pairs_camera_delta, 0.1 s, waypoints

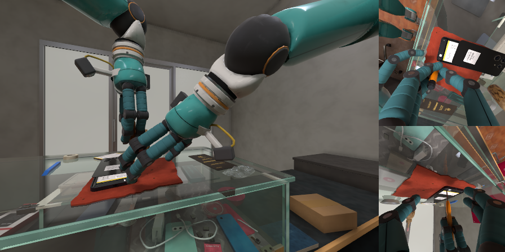R -67 67 240, -64 69 34, -47 0 -88, 85, tips 0 -51 145, 12 51 147, -12 51 147. L -120 18 258, 2 100 -2, -67 3 74, 0, tips 0 4 145, 12 -6 147, -12 -4 146. Base. Head -22 0. Camera 114, 0 -100 0

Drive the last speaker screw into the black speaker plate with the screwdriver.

R: position x=+0 y=-1 z=+0 grip=-1 thumb thumb_x=+0 thumb_y=-1 thumb_z=+0 index index_x=+0 index_y=+0 index_z=+0 middle middle_x=+0 middle_y=+0 middle_z=+0 | L: position x=+4 y=+1 z=+3 rotation rx=+0.0 ry=+26.5 rz=+0.0 thumb thumb_x=+0 thumb_y=-1 thumb_z=-1 index index_x=+0 index_y=+3 index_z=-1 middle middle_x=+0 middle_y=+0 middle_z=+0 | base forward=+0 left=+0 turn_left=+0.0 | head pan=+0.0 tilt=-0.5
